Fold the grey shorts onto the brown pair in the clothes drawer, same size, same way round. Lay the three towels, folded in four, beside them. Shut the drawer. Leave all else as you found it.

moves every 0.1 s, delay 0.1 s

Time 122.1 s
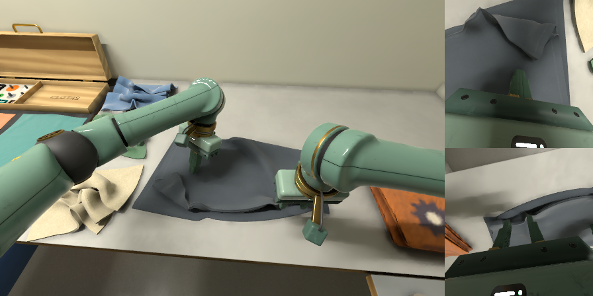C549 R539609302500598517400500502033e610563279 L479624335479595476424500565000e433571304 E506549

L486499484503500497500
L487500484503500497500
L488500485503499497500
L487500485503499497500
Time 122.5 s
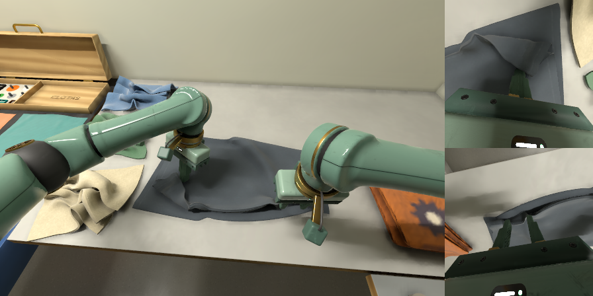C549 R539609303500598517400500502033e610563279 L474624328484597481424500565000e421574301 E506549

L486500485503500497500
L486500485503500497500
L486500485503500497500
L486500485503500497500e478507485
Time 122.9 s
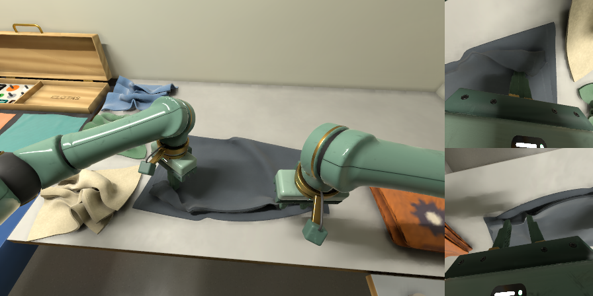C549 R539609303500598517400500502033e610563279 L468624322488598486424500565000e410575296 E506549

L486500485503500497500
L486500485503500497500
L486500486503500497500
L485500486503500497500
